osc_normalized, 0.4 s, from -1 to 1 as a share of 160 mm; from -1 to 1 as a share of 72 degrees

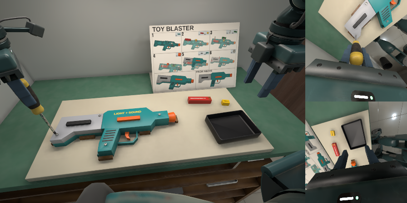R 317 -392 222, 0 -1 -100, -98 21 0, 52. L 458 172 226, 1 1 -100, -93 -36 -1, 29. Base. Head -19 43. Camera 108 -27 459, 69 -24 -68, -33 -95 0

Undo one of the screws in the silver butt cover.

[0.000, 0.000, 0.000, 0.000, 0.000, 0.000, 0.05, -0.012, 0.016, 0.001, -0.001, 0.001, -0.695, 0.99, 0.000, 0.000, 0.000, 0.000, 0.000]
